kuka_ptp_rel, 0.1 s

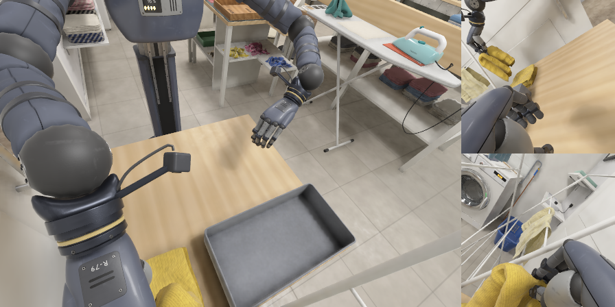R joints 73 19 -53 46 37 -50 25, 828 -214 1043, 28 0 -96, 96 0 28, 0, tips 12 39 124, 22 52 126, 3 51 127, -13 48 122, -27 49 109. L joints 42 56 -53 100 100 -49 -48, 512 174 922, 9 -24 -97, -33 91 -26, 39, tips 15 -20 124, 21 -73 125, 4 -74 125, -13 -74 121, -28 -76 109. Torso joints 737. Base. Camera 849 -160 1389, -52 36 -77, 44 89 12

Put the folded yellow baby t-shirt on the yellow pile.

R: PTP_REL {A1 -0.33, A2 0.15, A3 -0.14, A4 0.45, A5 -0.77, A6 0.66, A7 0.53}
R: GRIP(0.1)
L: GRIP(39.1)
